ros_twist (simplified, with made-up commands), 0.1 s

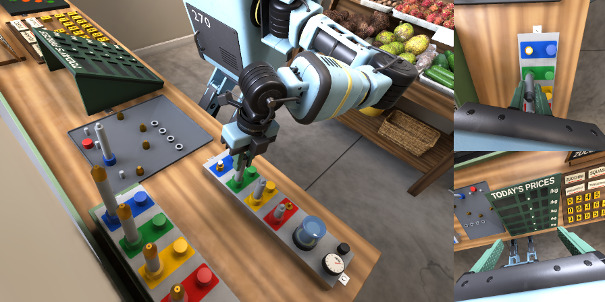R 438 -193 374, 0 0 -100, 0 -100 0, 110. L 407 461 118, 0 0 -100, -97 25 0, 18. Base. Camera 739 676 575, -53 -43 -73, -72 68 12

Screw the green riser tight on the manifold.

right_twist: {linear: {x: 0.000, y: 0.000, z: 0.000}, angular: {x: 0.00, y: 0.00, z: 0.00}}
right_gripper: {position: 0.110}
left_twist: {linear: {x: 0.000, y: 0.000, z: 0.000}, angular: {x: 0.00, y: 0.00, z: -2.11}}
left_gripper: {position: 0.010}
cmd_vel: {linear: {x: 0.000, y: 0.000}, angular: {z: 0.00}}
